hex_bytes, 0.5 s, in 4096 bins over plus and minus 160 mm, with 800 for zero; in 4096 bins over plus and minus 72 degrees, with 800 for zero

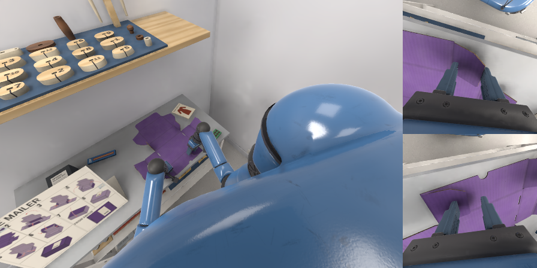R -66 804 384, -34 93 -16, -65 -35 -67, 43. L -207 798 235, -4 99 15, -69 8 -72, 46. Base. Head -34 57. Camera 1675, 0 84 54, 100 0 0

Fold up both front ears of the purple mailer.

8068008028008008008627CA5C66608D28017E084A800800800800800
